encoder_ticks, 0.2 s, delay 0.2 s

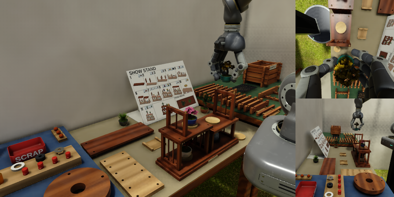R joints 38 0 -3 120 -20 70 -47, 362 -264 290, 1 -1 -100, 97 -23 1, 44, tips 0 -33 176, 30 27 178, 0 34 178, -30 28 178. Torso joints 714. Base. Camera 61 625 524, 60 -72 -35, -78 -63 -3
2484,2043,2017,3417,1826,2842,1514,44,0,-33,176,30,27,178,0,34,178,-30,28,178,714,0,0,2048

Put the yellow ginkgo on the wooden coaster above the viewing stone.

2420,1982,2078,3524,1850,2799,1643,29,0,-30,175,30,28,177,0,28,177,-30,28,178,714,0,0,2048
